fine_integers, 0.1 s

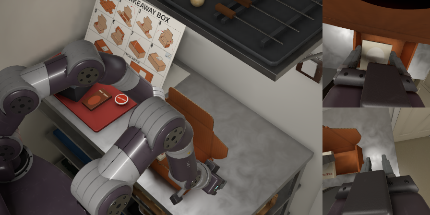R 468 -200 159, 61 0 -79, 0 -100 0, 33. L 515 31 111, 30 0 -95, -1 -100 0, 84. Base. Camera -165 -621 1311, 46 47 -75, 71 -71 0
46754,-20042,15929,-29717,78,-10171,3279,51548,3062,11087,31049,-154,4712,8395,0,0,0

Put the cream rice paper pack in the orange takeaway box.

46759,-19863,15965,-29722,71,-10174,3279,51886,3169,10994,31042,-151,4707,8131,0,0,0
